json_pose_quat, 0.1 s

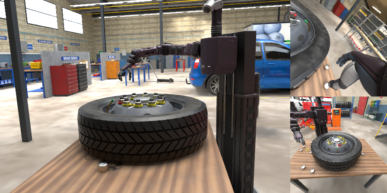R 527 -388 306, 0 0 -100, 100 6 0, 50, tips 13 8 104, 20 71 105, 6 71 105, -8 34 56, -18 32 50. Base. Camera 984 1213 463, -35 -92 -17, -93 36 -3
{"arm": {"position": [0.527, -0.388, 0.306], "rotation": [0.001, 0.685, 0.729, 0.001], "gripper": 0.050, "thumb": [0.013, 0.008, 0.104], "index": [0.020, 0.071, 0.105], "middle": [0.006, 0.071, 0.105], "ring": [-0.008, 0.034, 0.056], "little": [-0.018, 0.032, 0.050]}, "base": [0.000, 0.000, 0.000]}

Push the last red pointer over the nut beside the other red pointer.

{"arm": {"position": [0.507, -0.433, 0.303], "rotation": [0.000, 0.659, 0.752, 0.001], "gripper": 0.051, "ring": [-0.008, 0.034, 0.055], "little": [-0.017, 0.033, 0.049]}}
